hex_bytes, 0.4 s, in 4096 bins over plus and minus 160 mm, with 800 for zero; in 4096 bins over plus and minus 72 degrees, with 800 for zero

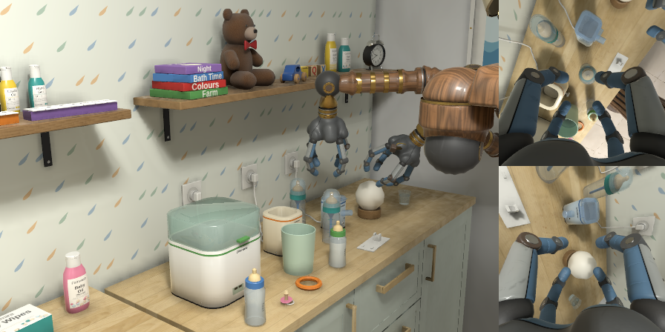R 452 510 1908, -58 74 34, 11 -34 93, 77, tips 0 -48 178, 49 0 179, 0 49 179, -49 0 179. L 245 441 1764, 2 98 21, 83 -14 54, 74, tips 0 47 179, 47 0 179, 0 -47 178, -47 0 179. Base. Camera 1561, 0 24 97, 100 2 0

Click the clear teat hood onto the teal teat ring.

8007FE7FB8008008009A88008008008008008008008008008008008008565E13137A3A458239EC800800800800800800800800800800800800800800800
